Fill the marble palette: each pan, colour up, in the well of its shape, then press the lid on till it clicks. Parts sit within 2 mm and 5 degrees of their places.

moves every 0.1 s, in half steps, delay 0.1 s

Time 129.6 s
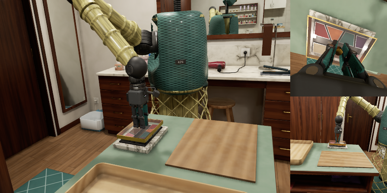C517 R489597479500600500456500410018e425462538

R499514498
R500512497
R500510497e492484519
R500508497
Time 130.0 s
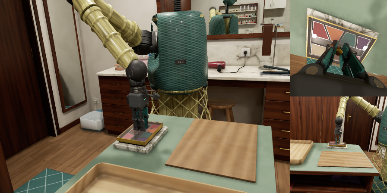C517 R489600479500600500456500410018e426463537

R499508498
hold
hold
hold
R498506497
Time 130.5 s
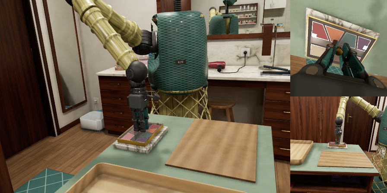C517 R489601479500600500456500410018e425464536

R498510497
R499514498
R499516498
R499520498
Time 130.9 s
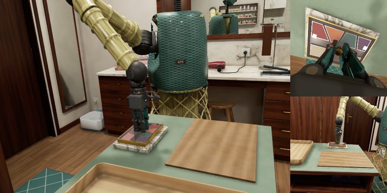C517 R489601479500600500456500410018e426464536

R498522497
R498522497
hold
R496516498
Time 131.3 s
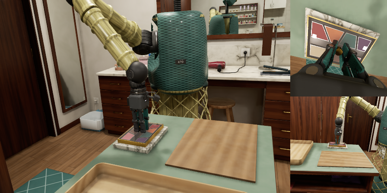C517 R489601479500600500456500410018e426464535

R496510498
R496506498
R498500497
R498496497
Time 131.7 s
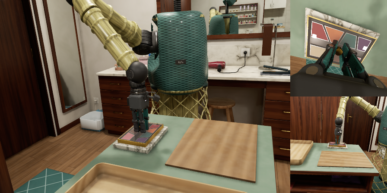C517 R489601479500600500456500410018e426464536

R498494497
hold
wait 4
R498494497500500500525
hold
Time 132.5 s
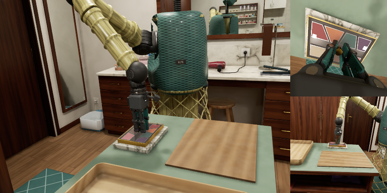C517 R489601479500600500456500410018e426464536

hold
hold
hold
hold
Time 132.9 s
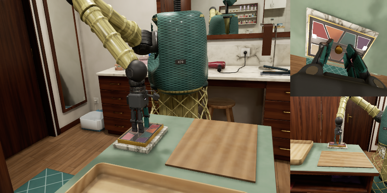C517 R489600479500600499456500410043e426463536

R499498498
R499488498
R500472497500500500525e486466538
R500452497e482458549
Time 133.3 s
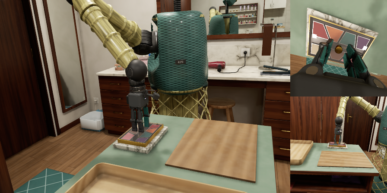C517 R489599479500600500456500410043e425463537

R498436501500500500540e479450559
R500426507500500500536e480446566
R502428516503500500526e479446569
R501440524e479450569
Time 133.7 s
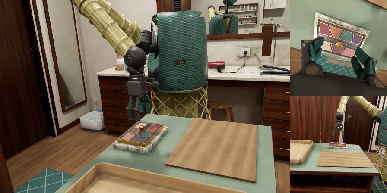C517 R489583481500600499456499410108e422455547

R500456530e480454566
R500470530500500500500e482462559
R501484524
R500492513
